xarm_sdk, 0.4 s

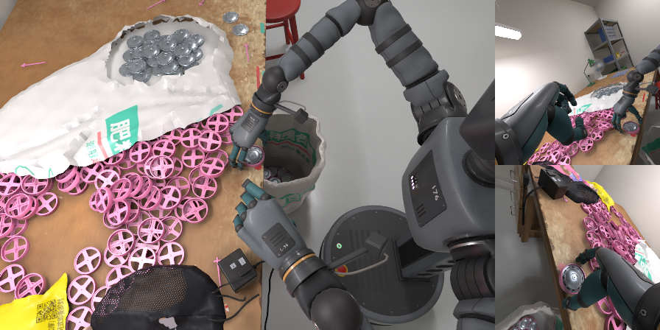R 482 -166 736, -1 0 -100, 70 71 -1, 86, tips 15 -2 125, 24 96 126, 6 101 126, -10 40 66, -22 39 59. L 451 66 976, 28 -63 -73, -58 49 -65, 14, tips 17 -26 106, 17 -67 107, 6 -44 74, -10 -40 66, -22 -39 59. Camera 431 276 1511, 7 -46 -88, -100 -4 -6
right.set_servo_cartesian([481.9, -165.9, 736.0, -179.5, -0.2, 135.5])
right.set_gripper_position(760)
right.move_thumb(15.0, -2.4, 124.6)
right.move_index(23.6, 96.0, 125.6)
right.move_middle(6.4, 100.9, 126.2)
right.move_ring(-9.9, 39.6, 65.5)
right.move_little(-21.7, 39.1, 59.1)
left.set_servo_cartesian([450.7, 65.7, 975.7, -138.4, -13.2, -141.6])
left.set_gripper_position(126)
left.move_thumb(17.1, -26.4, 106.1)
left.move_index(17.2, -67.4, 107.2)
left.move_middle(6.0, -43.7, 74.3)
left.move_ring(-10.0, -40.2, 65.9)
left.move_little(-21.5, -38.7, 59.3)

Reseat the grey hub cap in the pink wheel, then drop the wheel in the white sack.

right.set_servo_cartesian([485.4, -161.2, 736.0, -179.3, -0.2, 135.4])
right.set_gripper_position(739)
right.move_thumb(14.9, -3.2, 124.7)
right.move_index(23.5, 96.0, 125.6)
right.move_middle(6.4, 95.8, 125.2)
right.move_ring(-9.9, 39.7, 65.6)
right.move_little(-21.4, 39.0, 59.1)
left.set_servo_cartesian([450.6, 65.9, 975.6, -138.5, -13.1, -141.6])
left.set_gripper_position(128)
left.move_thumb(17.1, -26.2, 106.2)
left.move_index(17.1, -67.5, 107.3)
left.move_middle(6.0, -43.8, 74.4)
left.move_ring(-10.1, -40.3, 66.7)
left.move_little(-21.1, -38.7, 60.1)
